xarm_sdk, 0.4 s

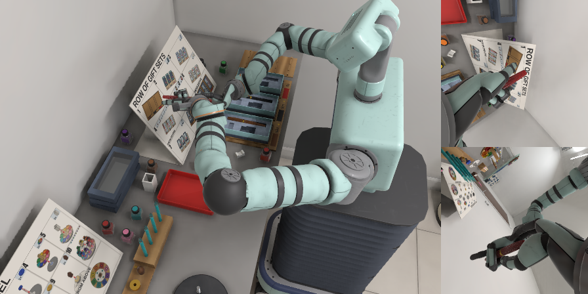R 484 24 307, 86 42 28, -48 86 20, 33, tips 13 16 104, 20 61 105, 5 62 105. L 560 11 345, 60 -74 29, -30 13 94, 0, tips 55 -81 67, 19 -38 47, 4 -37 45. Base. Camera 208 791 1142, 16 -59 -79, -96 -27 0
right.set_servo_cartesian([484.2, 23.6, 306.6, 34.9, 69.9, 62.5])
right.set_gripper_position(345)
right.move_thumb(12.6, 16.4, 104.3)
right.move_index(19.8, 61.5, 105.1)
right.move_middle(5.4, 61.9, 104.8)
left.set_servo_cartesian([560.5, 10.9, 344.5, 72.7, -8.4, 41.6])
left.set_gripper_position(0)
left.move_thumb(54.6, -80.6, 66.7)
left.move_index(19.3, -37.6, 47.1)
left.move_middle(4.1, -37.1, 44.7)
base.move(0.0, 0.0, 0.0)

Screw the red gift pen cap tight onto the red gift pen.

right.set_servo_cartesian([484.3, 23.6, 306.5, 34.8, 69.9, 62.4])
right.set_gripper_position(208)
right.move_thumb(12.7, 23.1, 104.2)
right.move_index(19.8, 54.7, 105.1)
right.move_middle(5.4, 54.9, 104.8)
left.set_servo_cartesian([560.5, 10.9, 344.6, 72.8, -8.4, 41.6])
left.move_thumb(53.5, -80.8, 66.5)
left.move_index(19.2, -39.8, 46.7)
left.move_middle(4.2, -39.9, 44.2)
base.move(-0.1, -0.1, 0.0)
